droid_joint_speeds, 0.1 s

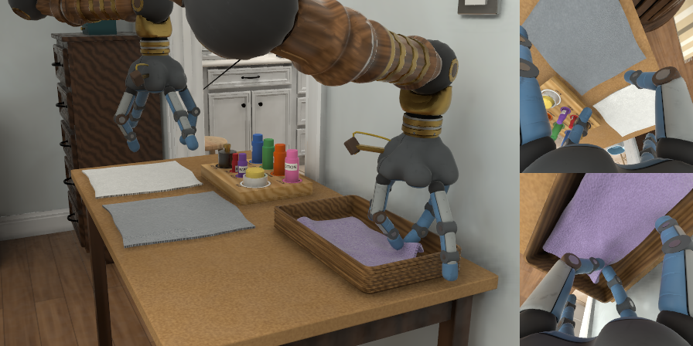R joints 40 53 -84 67 56 -80 34, 751 -267 43, -2 5 -100, 99 -12 -2, 1, tips 0 -18 177, 116 0 177, 0 2 178, -115 0 177. L joints 68 60 -114 127 52 -91 76, 467 214 142, 0 0 -100, -98 -19 0, 95, tips 0 57 179, 146 0 157, 0 -57 179, -144 0 159. Torso joints 508. Base. Camera 162 -975 408, 40 88 -27, 91 -41 0

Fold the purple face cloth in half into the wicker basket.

[0.03, 0.01, 0.01, 0.08, -0.01, -0.05, 0.03, 1.00, 0.000, 0.000, 0.000, 0.000, 0.000, 0.000, 0.000, 0.000, 0.000, 0.000, 0.000, 0.000, 0.00, 0.00, 0.00, 0.00, 0.00, 0.00, 0.00, 0.51, 0.000, 0.000, 0.000, 0.000, 0.000, 0.000, 0.000, 0.000, 0.000, 0.000, 0.000, 0.000, 0.000, 0.000, 0.000, 0.00]
